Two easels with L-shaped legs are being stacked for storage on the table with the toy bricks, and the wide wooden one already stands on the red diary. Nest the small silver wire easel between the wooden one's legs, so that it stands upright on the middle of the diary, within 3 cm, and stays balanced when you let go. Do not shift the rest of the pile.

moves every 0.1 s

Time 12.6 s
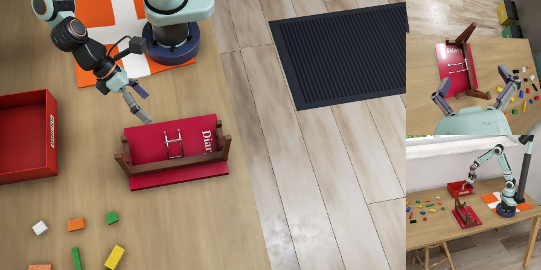C567 R472657331559574468519448417092e459576389

done
